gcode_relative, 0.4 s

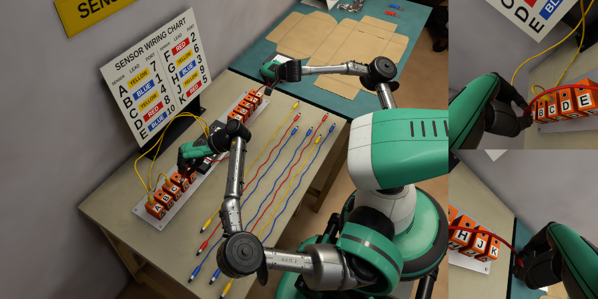R 612 -310 997, 6 -41 -91, 96 -24 17, 2, tips 16 34 124, 16 58 126, 7 45 63, -10 43 56, -22 42 51. L 623 216 1000, 8 43 -90, -91 -34 -25, 1, tips 14 -36 125, 16 -60 126, 7 -45 63, -10 -43 56, -22 -42 51. Base. Camera 224 624 1805, 34 -53 -78, -83 -55 2

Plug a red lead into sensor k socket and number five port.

T1 G91 G1 X13.2 Y-3.9 Z31.2 A12.0 B-5.3 C-6.9 S0.0
T2 G91 G1 X18.9 Y-60.1 Z30.4 A-11.5 B-7.9 C9.2 S0.0
T2 M100 (thumb) 0.7 -0.3 -0.9
